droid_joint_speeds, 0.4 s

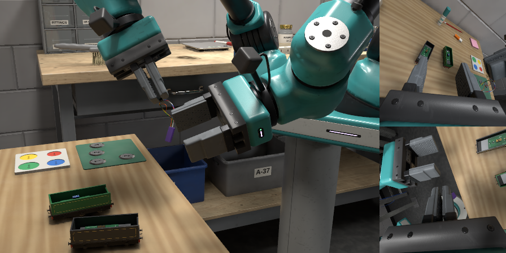R joints -15 52 66 18 55 -31, 753 -16 191, 7 59 -80, 60 -66 -44, 5. L joints -1 50 81 94 31 72, 785 64 149, 65 -68 -34, -55 -73 40, 52. Camera 1228 369 329, -79 -54 -30, -56 83 0

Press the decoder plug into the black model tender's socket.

[-0.08, 0.03, -0.08, -0.57, 0.02, -0.74, 1.00, 0.12, 0.41, -0.33, 0.13, 0.24, -1.08, 0.44]
